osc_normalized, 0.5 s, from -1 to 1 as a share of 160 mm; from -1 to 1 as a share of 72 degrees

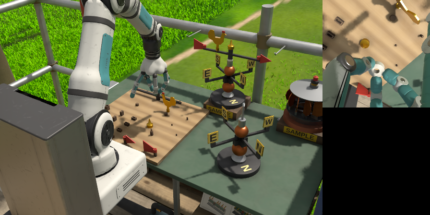R 580 152 186, 1 0 -100, -25 -97 -1, 18, tips 0 -17 147, 101 -33 139, 11 14 147, -10 14 147, -94 -31 143. Base. Camera -421 -590 901, 68 49 -54, 56 -83 -5

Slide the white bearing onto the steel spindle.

[-0.083, -0.772, 0.374, 0.000, 0.003, 0.022, 0.96, 0.000, 0.000, 0.000, 0.000, 0.000, 0.000, 0.000, 0.000, 0.000, 0.000, 0.000, 0.000, 0.000, 0.000, 0.000, 0.000, 0.000, 0.000]
